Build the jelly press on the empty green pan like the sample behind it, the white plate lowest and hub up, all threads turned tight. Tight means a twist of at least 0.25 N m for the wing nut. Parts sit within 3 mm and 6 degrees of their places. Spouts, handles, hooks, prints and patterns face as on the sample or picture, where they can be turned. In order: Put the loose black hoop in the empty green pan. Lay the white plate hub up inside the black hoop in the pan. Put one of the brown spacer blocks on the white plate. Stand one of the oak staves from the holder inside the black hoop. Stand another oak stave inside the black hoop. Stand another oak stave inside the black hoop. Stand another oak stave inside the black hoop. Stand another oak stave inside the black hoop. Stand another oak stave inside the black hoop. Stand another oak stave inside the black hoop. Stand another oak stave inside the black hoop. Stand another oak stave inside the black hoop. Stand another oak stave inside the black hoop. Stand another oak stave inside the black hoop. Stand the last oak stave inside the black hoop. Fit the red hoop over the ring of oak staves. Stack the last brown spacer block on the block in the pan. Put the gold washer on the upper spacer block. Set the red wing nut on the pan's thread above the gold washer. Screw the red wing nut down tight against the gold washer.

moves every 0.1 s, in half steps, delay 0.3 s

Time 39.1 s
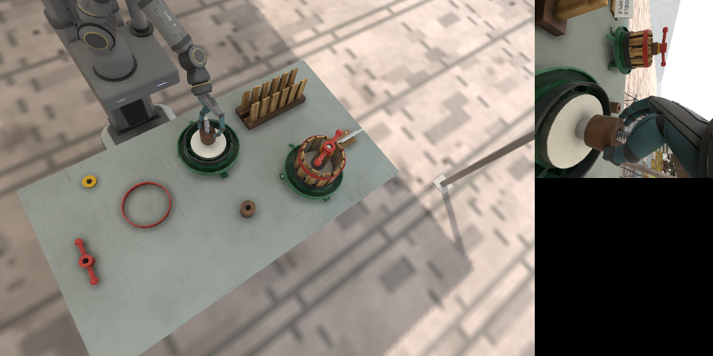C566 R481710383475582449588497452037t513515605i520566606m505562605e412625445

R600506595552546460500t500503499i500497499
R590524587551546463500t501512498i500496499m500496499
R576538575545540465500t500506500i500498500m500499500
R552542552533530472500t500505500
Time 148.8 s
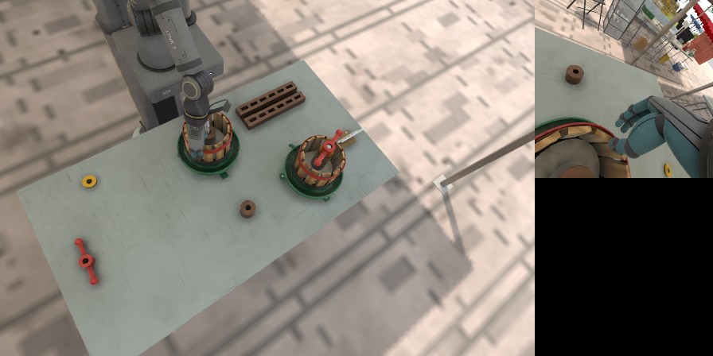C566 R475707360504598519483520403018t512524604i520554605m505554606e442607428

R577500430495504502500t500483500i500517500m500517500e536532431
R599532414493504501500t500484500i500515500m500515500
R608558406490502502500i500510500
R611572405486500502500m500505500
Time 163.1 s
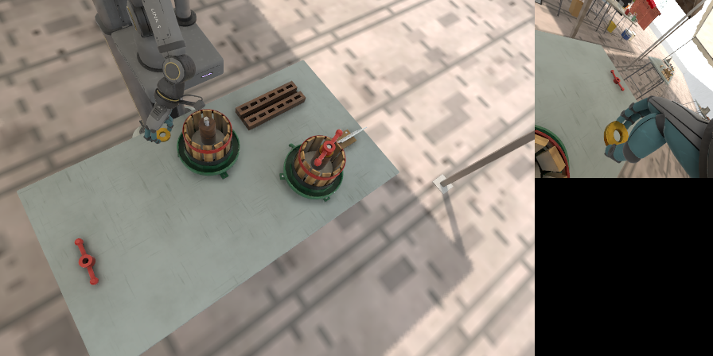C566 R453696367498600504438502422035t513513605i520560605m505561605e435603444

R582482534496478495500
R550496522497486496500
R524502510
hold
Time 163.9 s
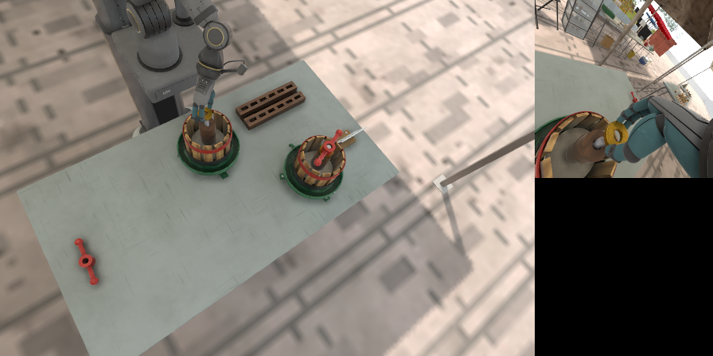C566 R478687378500600500457500410035t513513605i520560605m505561605e434603448

hold
R497500496
hold
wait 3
R503510499501500503500
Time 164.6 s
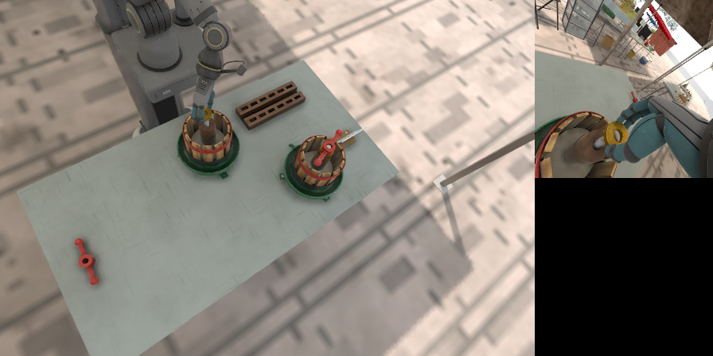C566 R477688378500600500457500410035t513513605i520560605m505561605e434603448

R504522500503500504500
R504534500
R503538499501498503500
R501542498
R501544498
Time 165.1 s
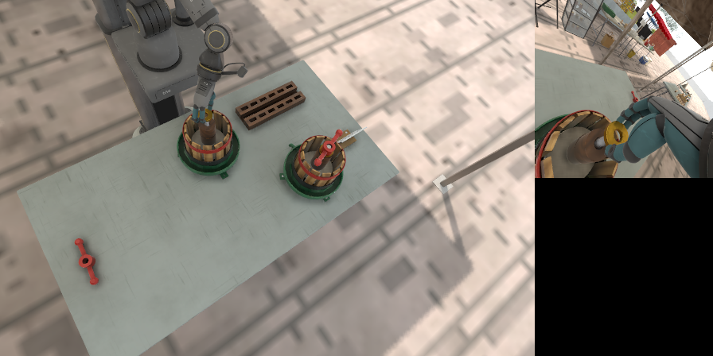C566 R478690378499600501457500410035t513513605i520560605m505561605e436603446

R501540498
R500532500
R500520500
hold
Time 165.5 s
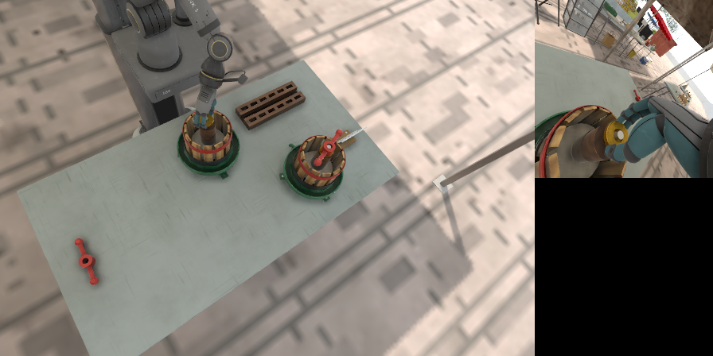C566 R478698378498600500458500409035t512513605i520560605m505561605e439604442

Rt500512498i499495499m500494498
Rt501513498m500493498
Rt501512498m500494498
Rt501513498
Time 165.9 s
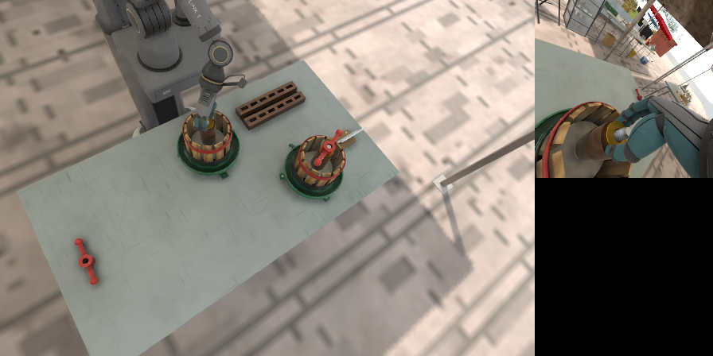C566 R478700378498600500458500409036t512512604i521560605m505562605e440604441

Rt500506499i500497499m500497499
R499502497t500501500i500499500m500499500
Rt500499500i500501500m500501500
Rt500499500i500502500m500502500
R499500497t500498500i500503500m500503500
R499498497t500498500i500503500m500504500
R499490497t500492500i500510500m500512500
R498476499i500510500
R496454491502504501500t501498500i499505500m500504500
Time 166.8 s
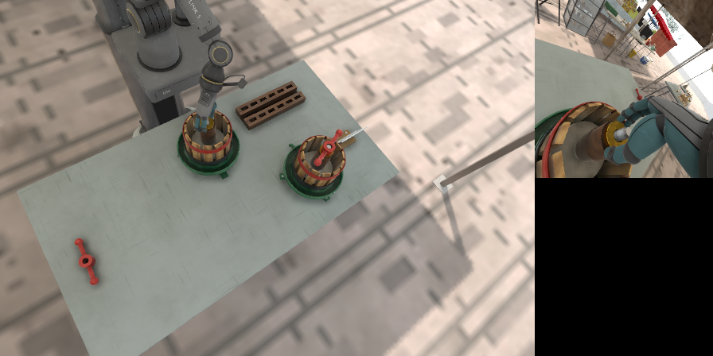C566 R478700378498600500458500409042t512509605i521564605m505565605e440604441

R491428475502510501500t501503500
R478432443503518499500
R461462407503524499500t500503500
R445508381503528499500
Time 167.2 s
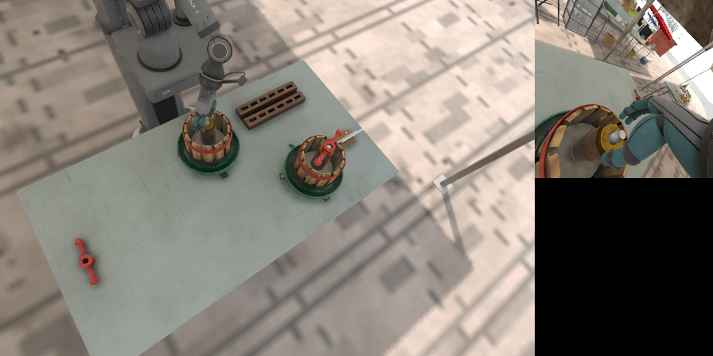C566 R478694377498600501456500410054t513505605i520571605m505572605e438603443

R437548370502530501500
R435572371499528502500
R434586377499528502500
R433590379497526501500
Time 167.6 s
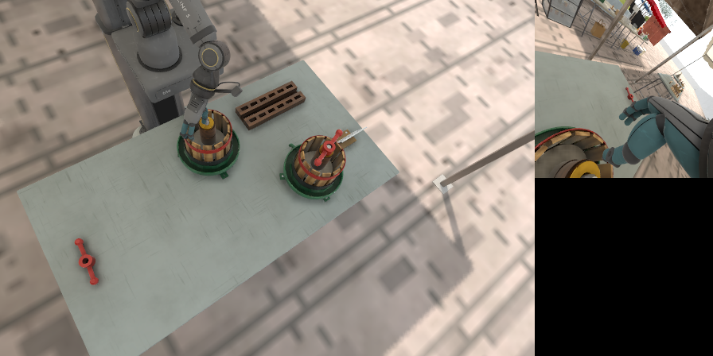C566 R470691360499600503443502418050t513508605i520570605m505571605e441605435

R431592382497526501500e526564387
R430590384497526501500
R427590385497526501500
R427590385496524500500
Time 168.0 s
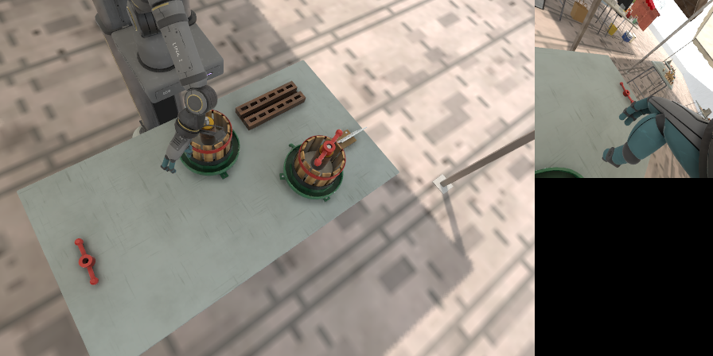C566 R458708337498600503430501429050t513508605i520570605m505571605e448613417

R425590384494522499500
R429588390495520497500
R433586399495518497500
R449578421496516498500
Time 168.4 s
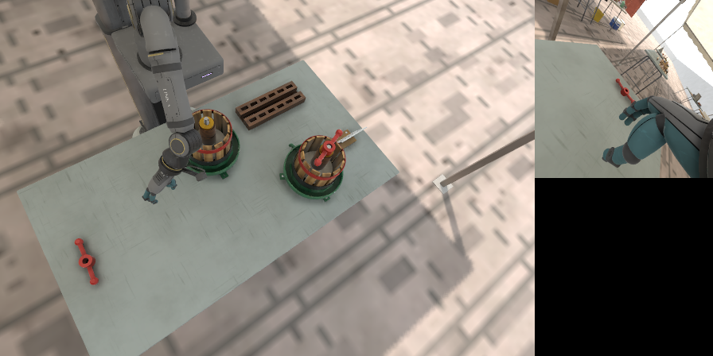C566 R447720321498600503421500438050t513508605i520570605m505571605e449628399

R466564448496512498500
R483544473
R492524489
hold
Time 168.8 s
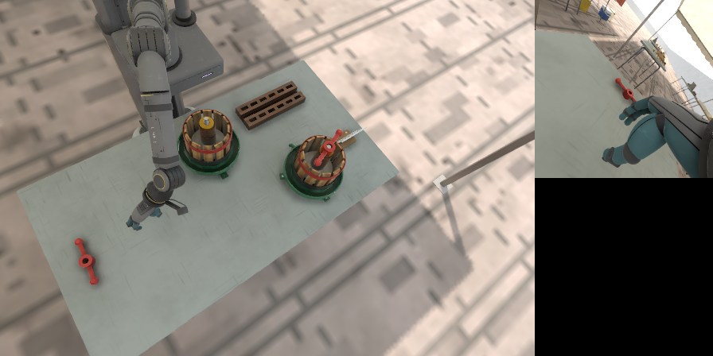C566 R438734306500600501415500447050t513508605i520570605m505571605e447645388

hold
hold
hold
hold
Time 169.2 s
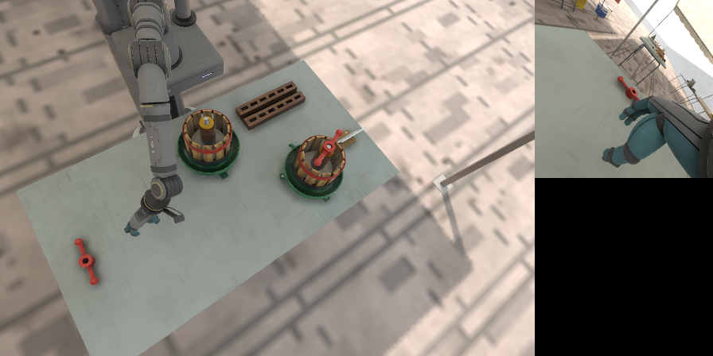C566 R437737305500600500415500448050t513508605i520570605m505571605e446649387

R501498503
hold
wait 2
B500499500
B499492500
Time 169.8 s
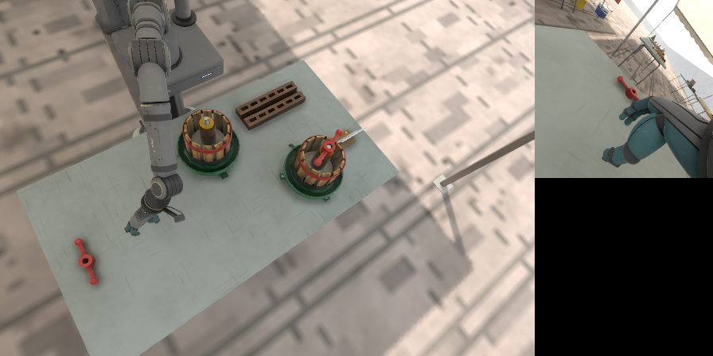C566 R437737305500600500415500448050t513508605i520570605m505571605e446648387

B498480500
B497464500
B497451500
B496442500
B495437500
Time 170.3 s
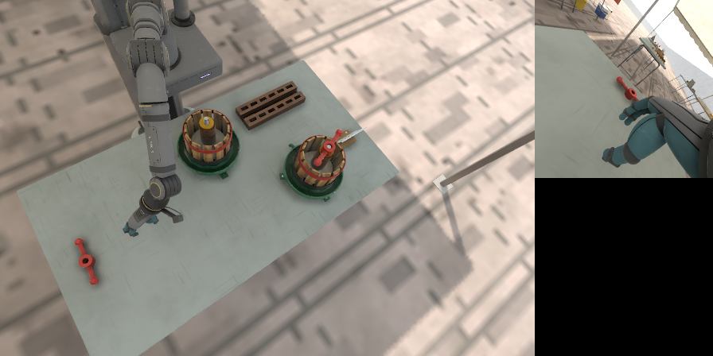C566 R433736303500600500415500447050t513508605i520570605m505571605e440648383

B495436500
B495440500
B496448500
B497459500
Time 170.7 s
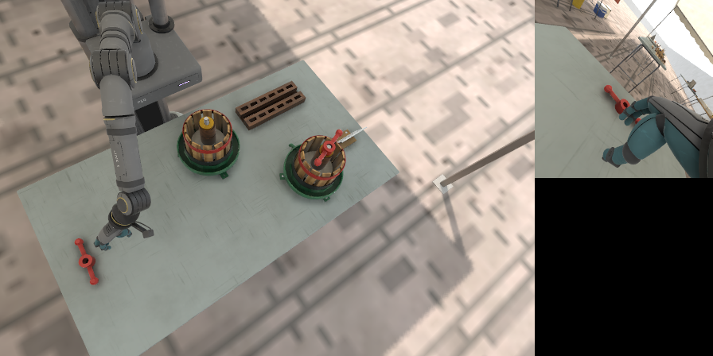C566 R412737291500600500415500448050t513508605i520570605m505571605e419648371

B498472500
hold
hold
hold
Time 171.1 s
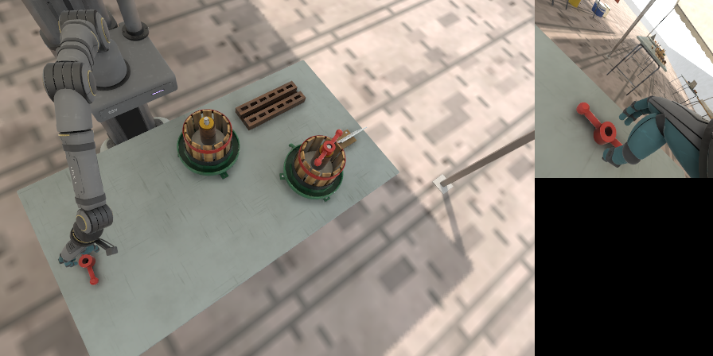C566 R395737280500600501415500448050t513508605i520570605m505571605e404648362

hold
hold
hold
hold
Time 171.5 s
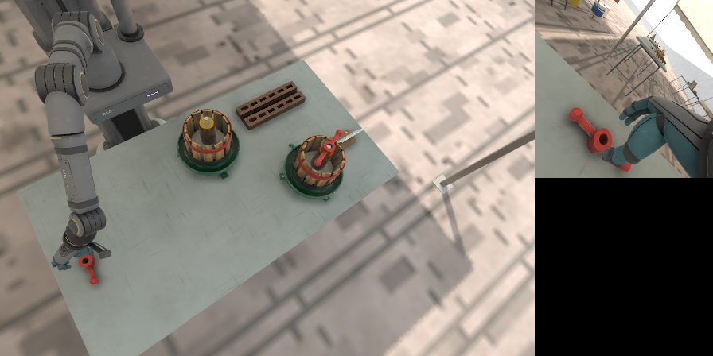C566 R394736280500600500415500447050t513508605i520570605m505571605e404648362

R502510501500502500500
R503524499
R503542499500504500500
R503554499t500502500i500497500m500497500
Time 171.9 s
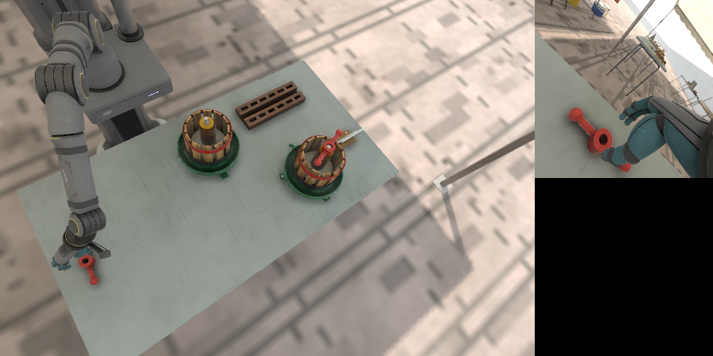C566 R394737280500600500415500448050t513508605i520570605m505571605e404648361

R502552501t500505500i500495500m500495500
R502544501498502499500
R500526500t500504500i500495500m500495500
Rt500504500i500495500m500495500
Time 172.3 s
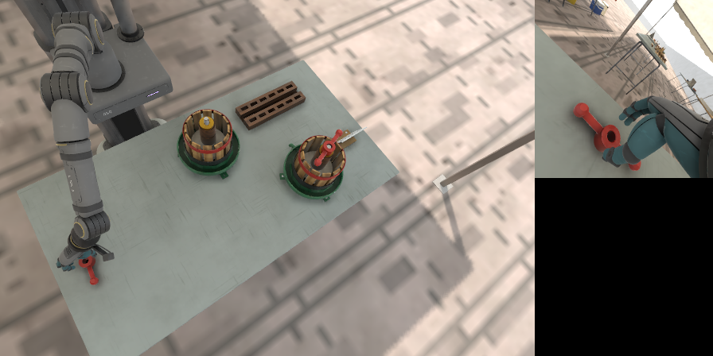C566 R394746280500600501414500449044t513511605i520567605m505568605e404655360

R500502500500500500500t500504500i500495500m500495500
Rt500504500i500495500m500495500
Rt500504500i500495500m500495500
Rt500504500i501500500m501500500
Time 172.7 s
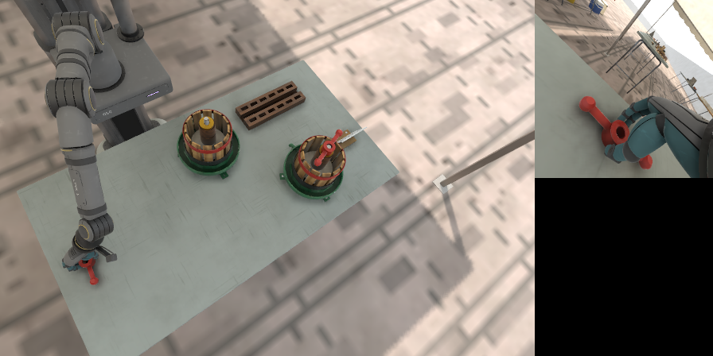C566 R394748280500600500413500450036t513514605i520562605m505563605e405657359

Rt500507499i500496499m500497499
Rt501516496i499493498m500493497
R500492500t502522494i498488497m499489496
R502478501500498500500
R512456511502488501500t501521494i499488497m500488496
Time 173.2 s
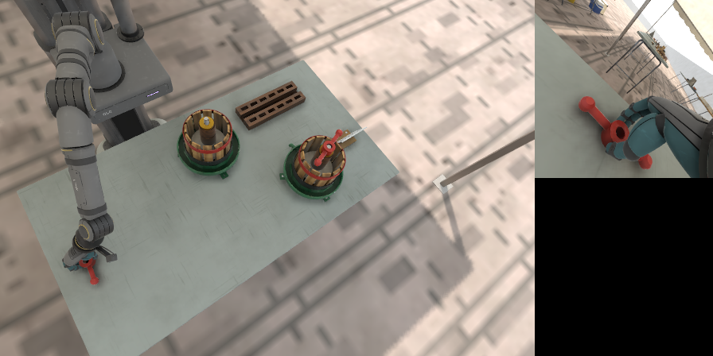C566 R395748280500600500414500450031t513517605i520560605m505561605e405657360

R533434531503470499500
R557418555505450498500
R577414577508436497500
R588414591510430498500e499372574
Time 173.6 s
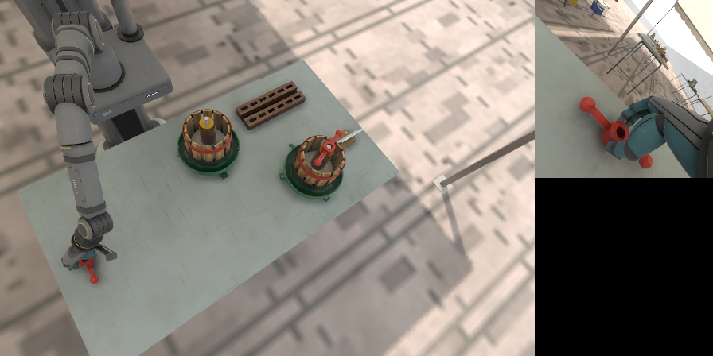C566 R396743281500600501417500445029t513518604i521559605m505560605e405651361

R591416602510428498500
R587414605509426500500
R582410606509426500500
R577406608508426502500
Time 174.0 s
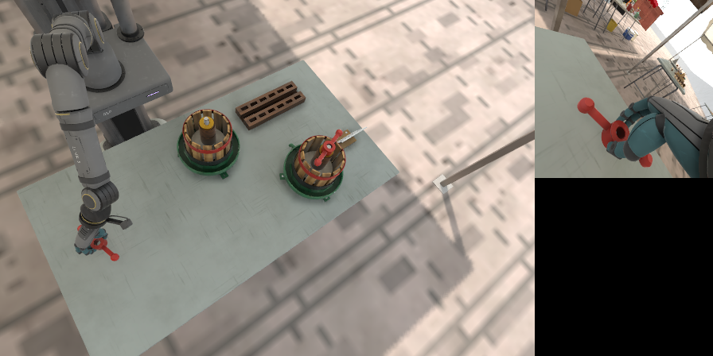C566 R410729295500600505443504418029t513518604i521559605m505560605e407629373

R574406609506426501500
R576410610504426502500
R579416612502424501500
R585422613502424501500
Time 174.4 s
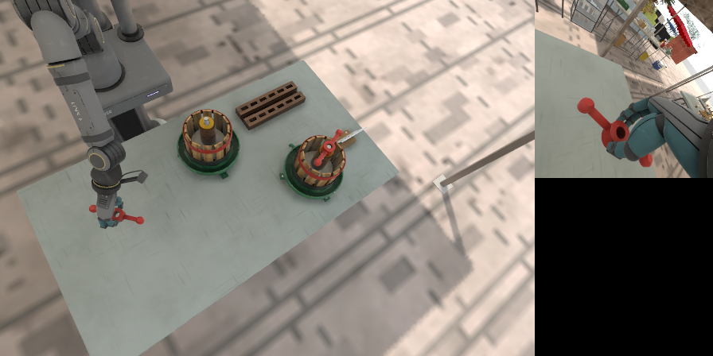C566 R423714313497600508482507402029t513518604i521559605m505560605e402613389

R590428613503424499500t503521494
R593432612501424498500
R595436611501424498500
R597440612500422496500
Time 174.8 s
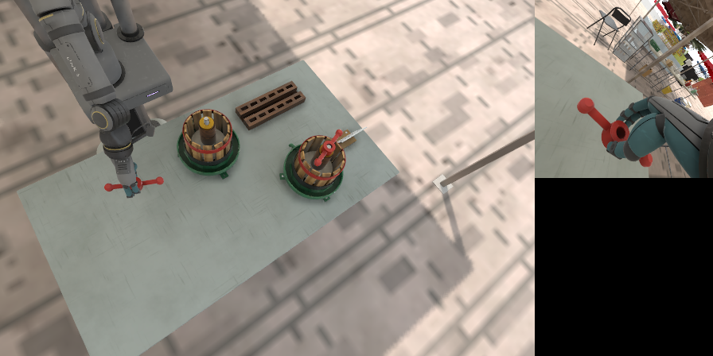C566 R439700335492600506531508405029t513518604i521559605m505560605e396605407

R601444614500422496500
R603448613500420491500
R605450614500420491500
R602456610501422489500
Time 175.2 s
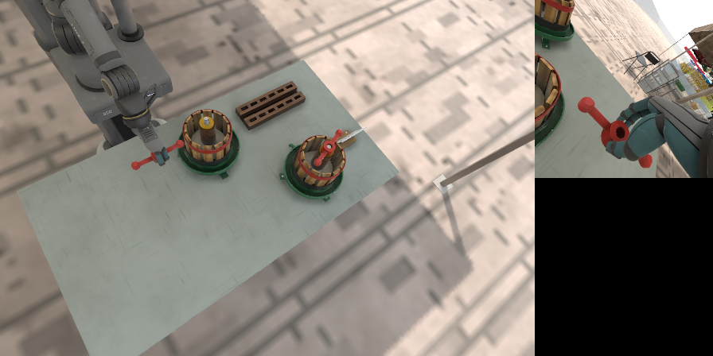C566 R452691351492600502564507424029t514518604i521559605m505560605e394603420

R599464604503426490500
R583478587503438490500
R562494562505454491500
R538504536504470493500
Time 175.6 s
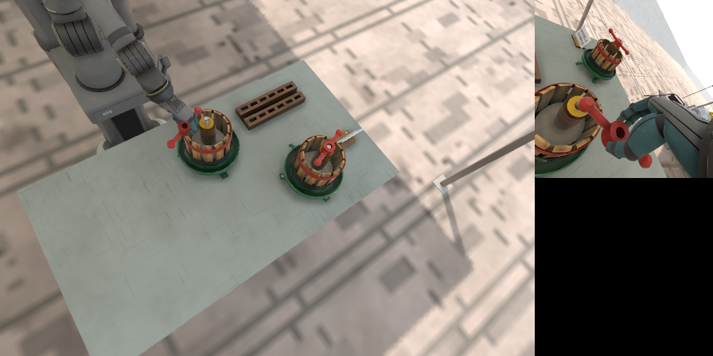C566 R469684370496600499591503459029t514518604i521559605m505560605e392603424

R518504516
hold
hold
hold
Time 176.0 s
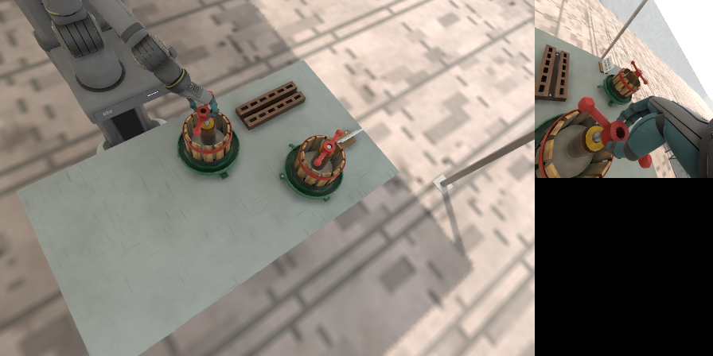C566 R477684378500600500598500480029t514518604i521559605m505560605e394603421

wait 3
R499498497
hold
hold
R501506498502504501500
R502516501504506502500
R502524501505506503500
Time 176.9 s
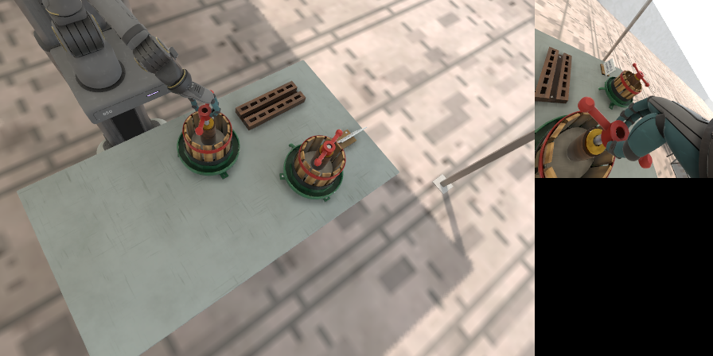C566 R477685378500600500598500480029t514518604i521559605m505560605e394603421

R502526501
R500526500
R500522500
R498514499
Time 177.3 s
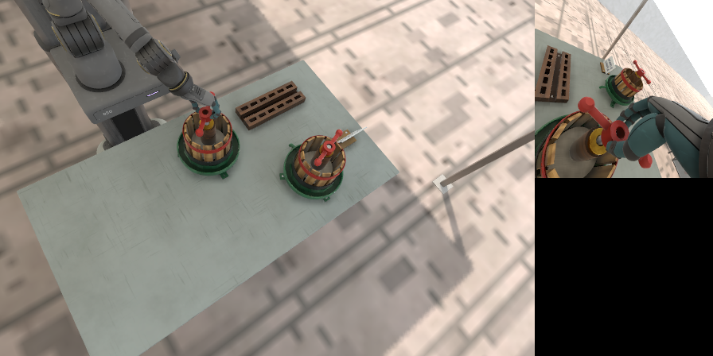C566 R478688379499600502597502477029t514518604i521559605m505560605e395603419

hold
Ri498489497m500490497
hold
hold
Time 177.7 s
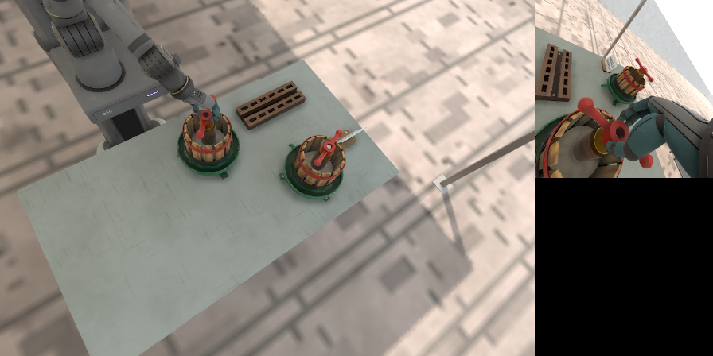C566 R478691379499600502597501477029t514518605i521559605m506560605e396604418

R499502497500522500500
R497502496500542500500
R497502496500558500500
R499502497500562500500
R499502497500564500500
R499502497500566500500
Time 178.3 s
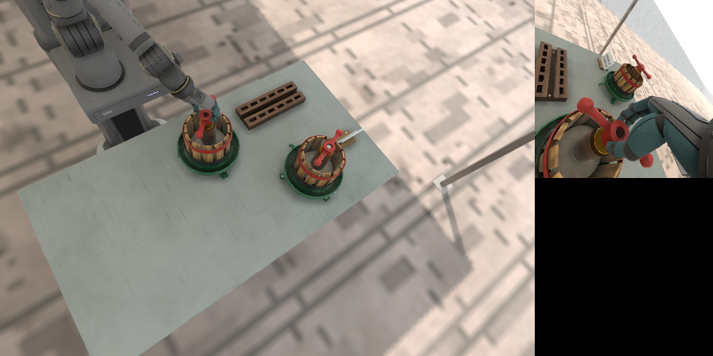C566 R478691379499600503592502460029t514518604i521559605m506560605e395603420

R499502497500566500500
R497502496500576500500
R497502496500594500500
R497500496498610499500
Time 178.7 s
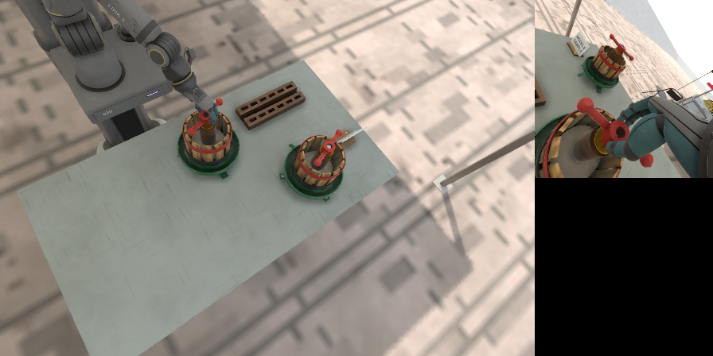C566 R478691379500600503575502434029t514518604i521559605m506560605e396603421

R499500497498620499500
R499502497496602498500t501511498i499494499m500495499
R499500497498564499500t500501500i500501500m500500501
Rt500499500m500501500
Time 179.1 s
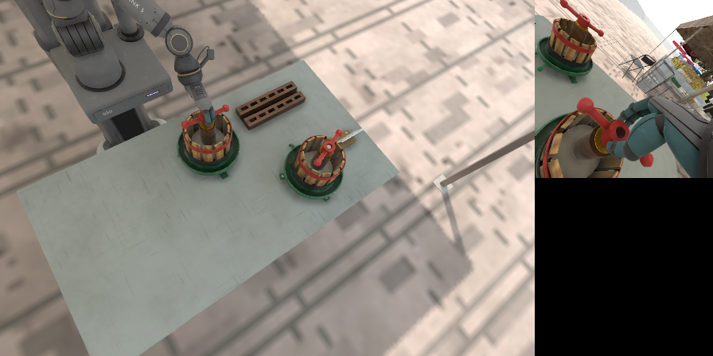C566 R478691379502600503522502403029t514518604i521559605m506560605e401605415

R499500497500508500500t501499500i500502500m500502500
Rt501499500i500502500m500502500
Rt500498500i500503500m500503500
Rt500492500i500508500m500508500
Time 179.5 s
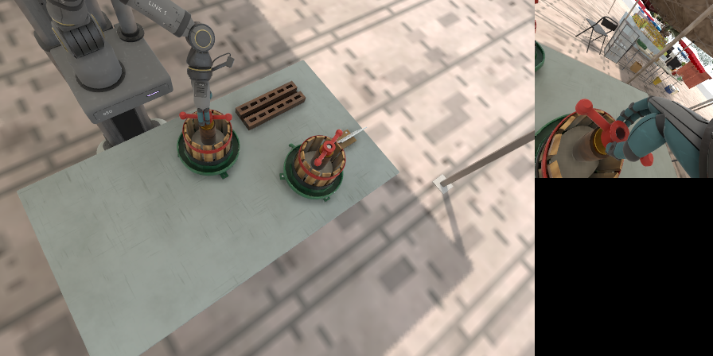C566 R478691379503600501495502400033t513515605i521560605m506561605e406607410

Ri499508500
Rt499495500
hold
R498496499m499501500
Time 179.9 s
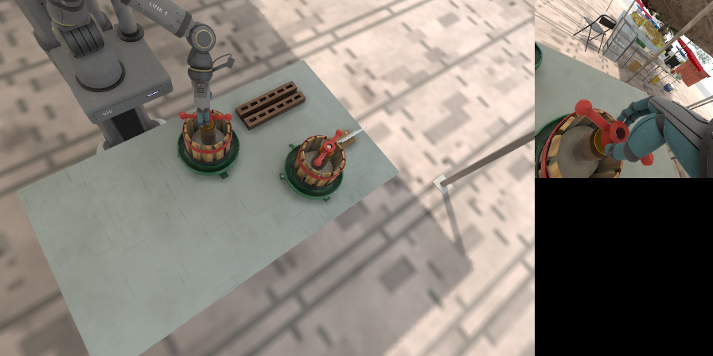C566 R478691379503600501494501400042t513511605i521565605m506566605e407607410

R498488499i500501500
R498476499499500502500
R498460499
R498454499498500504500
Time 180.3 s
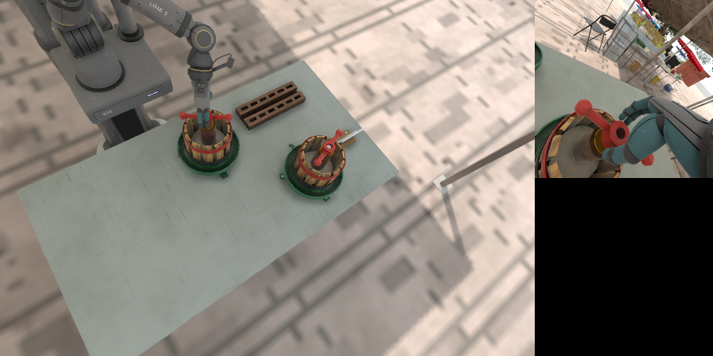C566 R478691379503600501494501400050t513508605i520570605m505570605e406606410

R499458497498500504500
R501470498498500504500
hold
hold
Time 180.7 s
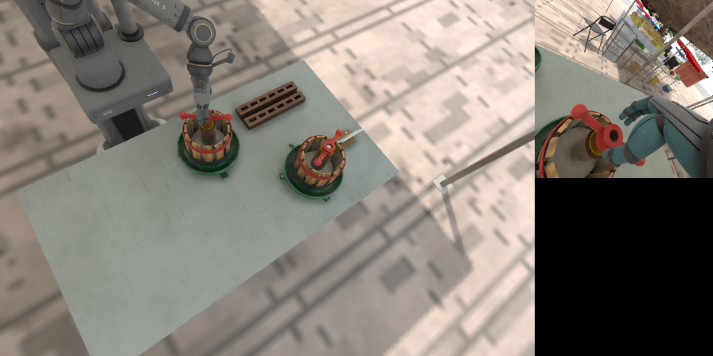C566 R478685379502600501494501400050t513508605i520570605m505570605e404606412

hold
hold
Rt503502500i500502500m500501500
Rt523514499i500510499m500508501
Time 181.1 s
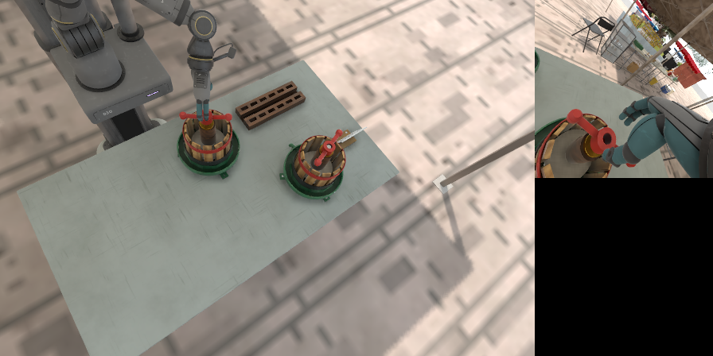C566 R478682379500600500494500400050t513508605i520570605m505570605e404605413

Rt542534490i502531492m500524500
Rt543552475i502543481m499544492
Rt521561463m499548482
Rt496552465m499534481
Rt487532477i500508493m499516486
Rm499502498
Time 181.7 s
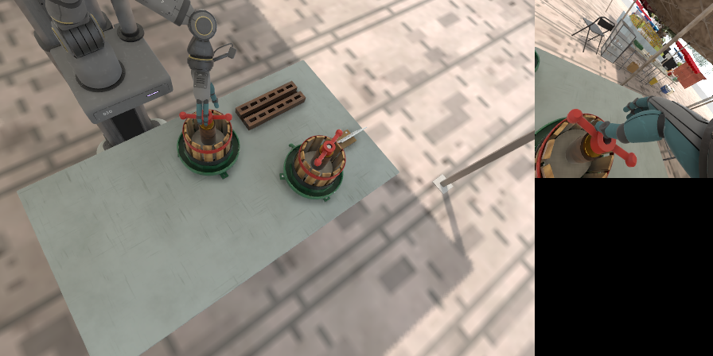C566 R478682379500600500494500400047t558544592i522605595m505603604e404605413

Rt495498502i495487511m499483512
Rt495484510i492459523m499444517
Rt487471511i492432520m501418490
Rt477463504i497437509m502430466
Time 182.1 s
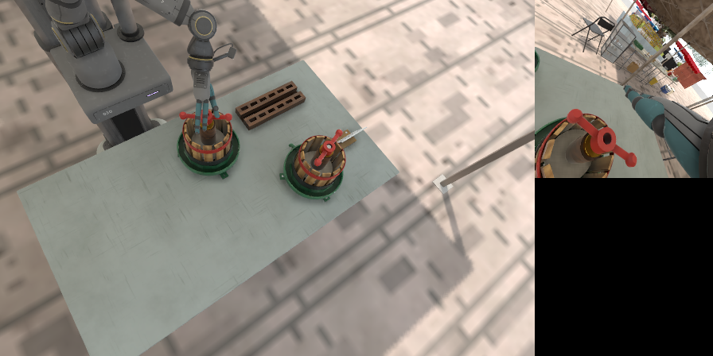C566 R478682379500600500494500400022t549585563i521616587m504623592e404605413

Rt476467496i500459499m504463461
Rt482476496
Rt491488497i500497499m500498492
Ri501497499m500499495
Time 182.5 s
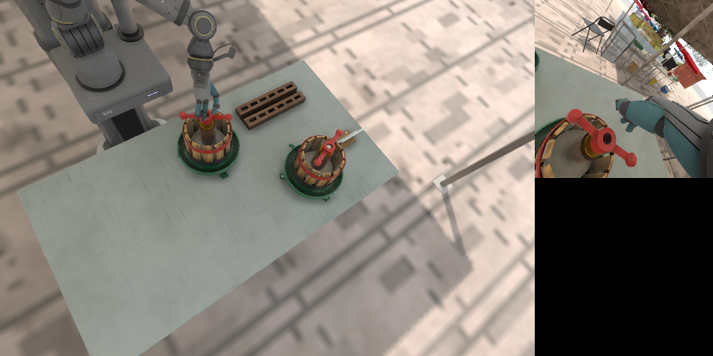C566 R478682379500600500494500400000t533556573i514551607m505541579e404605413

R498500490t498499499
R499502477t499499499i500499500m500500498
R500508457t499499499
R499518436
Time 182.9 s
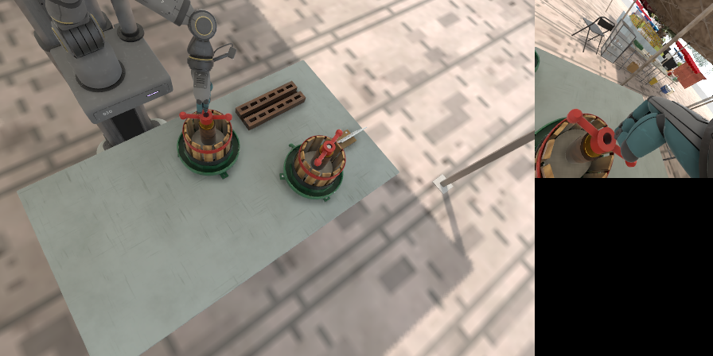C566 R478682379500600500494500400000t520538570i515541605m505536564e404605413

R491530436t498500498e506508467
R464544461i500499500
R444546500
R432536539
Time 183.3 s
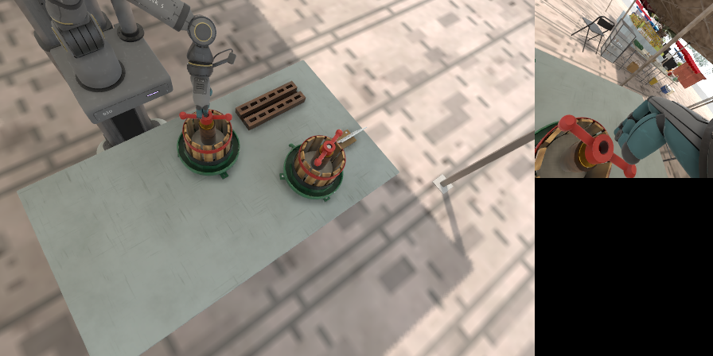C566 R478684372500600500494500400000t519537569i514541605m505536563e406606409

R444522568
R470510591
R507504599
R548502593i500499500
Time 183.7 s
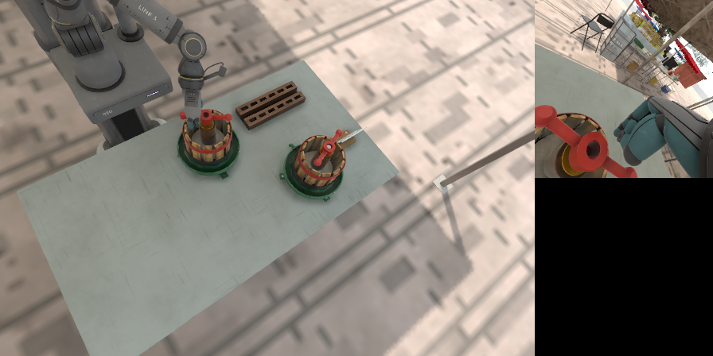C566 R468691374500600500494500400000t518537567i515539604m505536563e401605415

R580502562
R602502522
R601504476
R582502435
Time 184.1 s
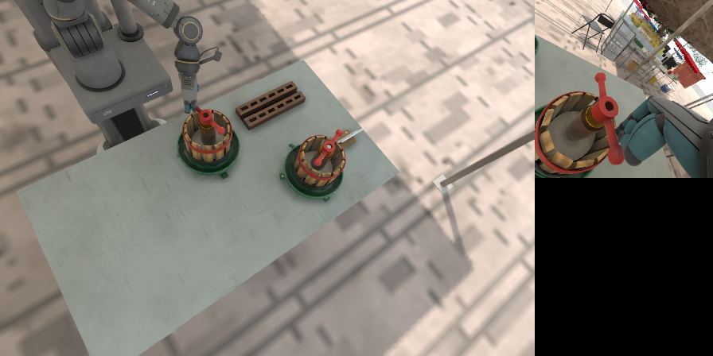C566 R471692388500600499494499400000t518537567i514541605m505536563e404605414

R547502407i500499500
R502500393
R459500402
R419500426
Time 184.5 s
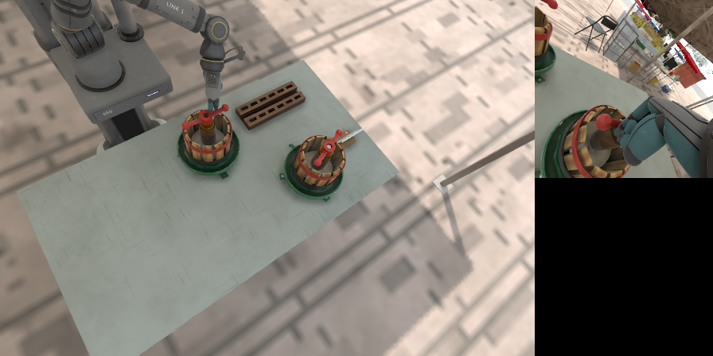C566 R487692384500600500494500400000t518537567i515540604m505536563e416612403

R400500468
R393502514
R412502555i500503501
R443502587
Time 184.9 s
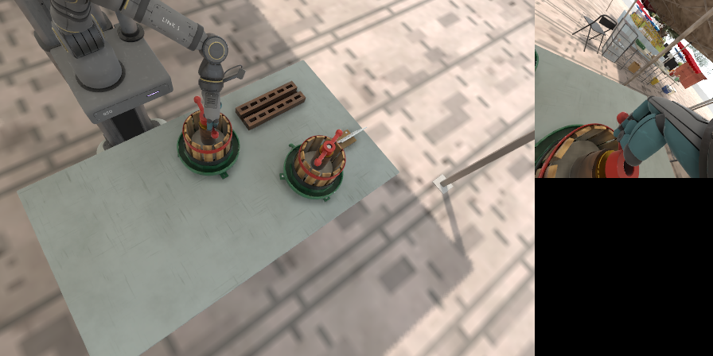C566 R481693369500600500494500400000t518537567i515538604m505536563e408608405

R487502602i500503501
R532502598i499502501
R570502573e557522444
R597502535
